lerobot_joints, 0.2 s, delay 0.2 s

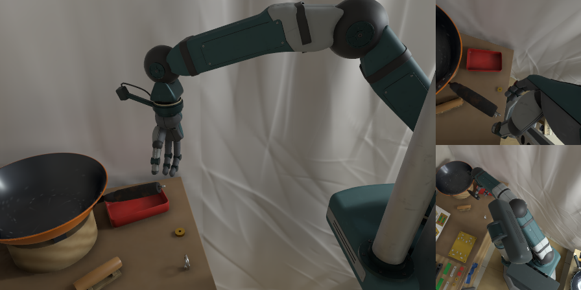R joints -73 37 73 72 95, 200 572 1025, -57 19 -80, 74 -31 -60, 62, tips 15 8 124, 24 85 125, 6 85 125. Torso joints 611. Base. Camera -425 505 1468, 85 -8 -52, -9 -100 1
{"j1.pos": -73.1, "j2.pos": 36.7, "j3.pos": 73.4, "j4.pos": 71.8, "j5.pos": 94.5, "grip.pos": 65, "thumb_x.pos": 14.8, "thumb_y.pos": 8.1, "thumb_z.pos": 124.1, "index_x.pos": 23.9, "index_y.pos": 85.1, "index_z.pos": 125.4, "middle_x.pos": 6.3, "middle_y.pos": 85.2, "middle_z.pos": 125.4, "t1.pos": 610.7, "forward.pos": 0.0, "left.pos": 0.0, "turn_left.pos": 0.0}

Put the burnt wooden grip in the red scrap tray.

{"j1.pos": -73.8, "j2.pos": 49.9, "j3.pos": 53.7, "j4.pos": 80.1, "j5.pos": 98.1, "grip.pos": 65, "thumb_x.pos": 14.9, "thumb_y.pos": 7.4, "thumb_z.pos": 124.2, "index_x.pos": 23.9, "index_y.pos": 85.2, "index_z.pos": 125.4, "middle_x.pos": 6.3, "middle_y.pos": 85.3, "middle_z.pos": 125.4, "t1.pos": 610.8, "forward.pos": 0.1, "left.pos": 0.0, "turn_left.pos": 0.0}
